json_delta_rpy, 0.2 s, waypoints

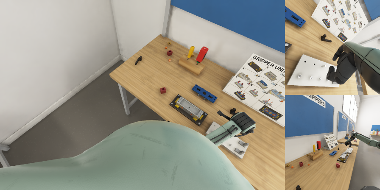R 440 -442 88, -20 -10 -98, 69 -72 -7, 13, tips 22 34 129, 23 79 131, 8 53 89, -13 49 79. Base. Camera 95 16 887, 49 12 -86, 24 -97 0

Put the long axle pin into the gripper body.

{"arm": {"position": {"x": 0.0, "y": -0.1, "z": -12.1}, "grip": 0.06, "thumb": {"thumb_x": 0.0, "thumb_y": 5.0, "thumb_z": 0.0}, "index": {"index_x": 1.0, "index_y": -5.0, "index_z": 0.0}, "middle": {"middle_x": 0.0, "middle_y": -0.1, "middle_z": -0.3}, "ring": {"ring_x": 0.0, "ring_y": 0.2, "ring_z": -0.3}}}
